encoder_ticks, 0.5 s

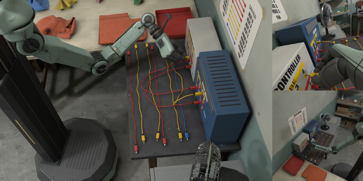R joints -41 33 84 -58 -97 126, 707 274 120, 76 7 -65, 8 -100 -1, 0, tips 20 42 149, 23 69 150, 8 54 76, -14 51 67. Torso joints 592. Base. Camera 713 -761 1222, -16 58 -80, 98 17 -7
1577,2424,2999,1388,944,3483,0,20,42,149,23,69,150,8,54,76,-14,51,67,592,0,0,2048

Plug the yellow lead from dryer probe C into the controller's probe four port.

1579,2440,2965,1382,951,3506,0,23,73,137,27,40,137,8,53,76,-14,51,68,592,0,0,2048
